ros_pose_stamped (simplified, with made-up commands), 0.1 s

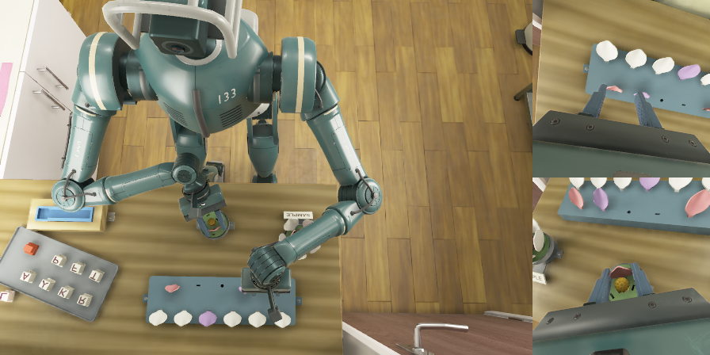R 364 10 59, 59 27 -76, 41 -91 -1, 36. L 524 155 107, 28 0 -96, 2 -100 0, 50. Base. Camera 489 152 1087, -26 0 -97, -3 100 0
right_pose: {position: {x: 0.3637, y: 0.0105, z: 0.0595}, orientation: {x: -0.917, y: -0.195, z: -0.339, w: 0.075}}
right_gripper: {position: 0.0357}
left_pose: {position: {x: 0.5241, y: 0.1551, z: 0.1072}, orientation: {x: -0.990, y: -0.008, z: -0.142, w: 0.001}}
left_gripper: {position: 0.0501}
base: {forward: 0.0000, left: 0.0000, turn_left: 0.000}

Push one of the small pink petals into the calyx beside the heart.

right_pose: {position: {x: 0.3639, y: 0.0095, z: 0.0506}, orientation: {x: -0.920, y: -0.196, z: -0.332, w: 0.073}}
right_gripper: {position: 0.0299}
left_pose: {position: {x: 0.5248, y: 0.1553, z: 0.1065}, orientation: {x: -0.990, y: -0.008, z: -0.141, w: 0.001}}
base: {forward: 0.0000, left: 0.0001, turn_left: 0.000}
